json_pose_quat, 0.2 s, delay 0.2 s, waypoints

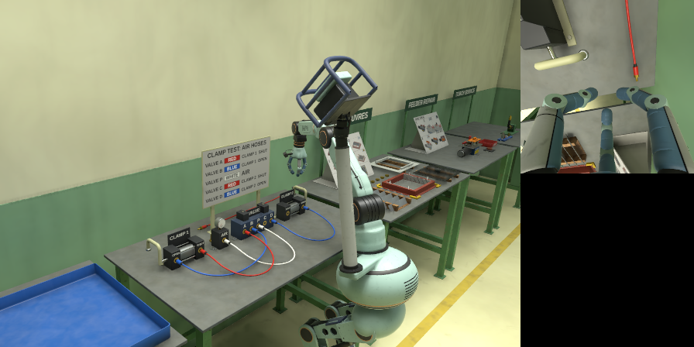R 543 -255 163, 1 0 -100, 75 -67 1, 33, tips 0 -25 146, 21 12 147, -21 12 147. Base. Camera -880 1529 932, 65 -68 -32, -72 -70 3
{"arm": {"position": [0.543, -0.255, 0.163], "rotation": [0.004, 0.913, 0.409, 0.005], "gripper": 0.033, "thumb": [0.000, -0.025, 0.146], "index": [0.021, 0.012, 0.147], "middle": [-0.021, 0.012, 0.147]}, "base": [0.000, 0.000, 0.000]}

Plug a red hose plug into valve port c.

{"arm": {"position": [0.620, -0.253, 0.106], "rotation": [0.022, 0.948, 0.314, 0.036], "thumb": [0.000, -0.025, 0.147], "index": [0.021, 0.012, 0.146], "middle": [-0.021, 0.012, 0.146]}, "base": [0.000, -0.001, 0.000]}
